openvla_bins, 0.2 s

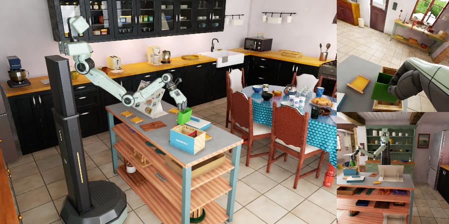R 110 -22 1935, 17 79 59, 51 44 -74, 0, tips 20 48 148, 23 64 150, 8 54 76, -14 52 67. Base. Camera 1007, -1 -92 -39

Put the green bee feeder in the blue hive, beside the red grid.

152 141 99 131 123 126 0 128 128 128 128 128 128 128 128 128 128 128 128 128 128 128
